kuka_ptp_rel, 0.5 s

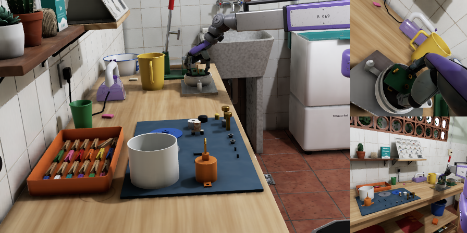R joints 75 85 204 30 -59 -54, 336 -701 81, 1 -1 -100, 87 -50 1, 54, tips 15 12 122, 23 81 123, 6 82 123, -9 29 65, -17 31 56. Torso joints 687. Base. Camera 1371 894 513, -47 -82 -32, -86 51 -6

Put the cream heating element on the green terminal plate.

GRIP(68.0)
SET_thumb({thumb_x 0.1, thumb_y -6.5, thumb_z 0.2})
SET_index({index_x 0.1, index_y 8.4, index_z 0.0})
SET_middle({middle_x -0.3, middle_y 8.3, middle_z 0.1})
SET_ring({ring_x 0.6, ring_y 1.2, ring_z 7.1})
SET_little({little_x 0.1, little_y -0.5, little_z 7.1})
